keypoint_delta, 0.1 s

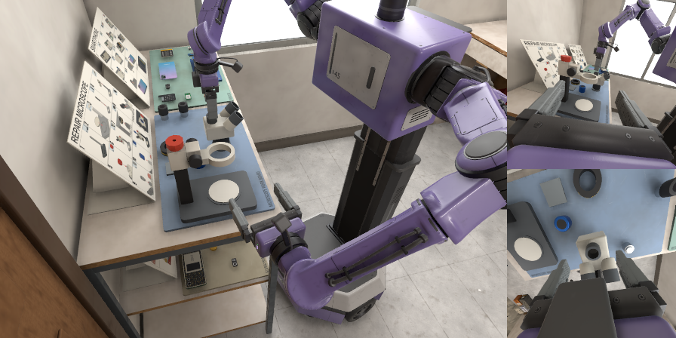R -133 590 889, -1 100 -1, -20 0 98, 88. L 5 539 465, -42 0 91, 91 0 42, 94. Base. Camera 1607, 0 70 72, 100 0 0

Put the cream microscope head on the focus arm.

R501511504506501503496500501 L500501499500499499500499499 B500500500
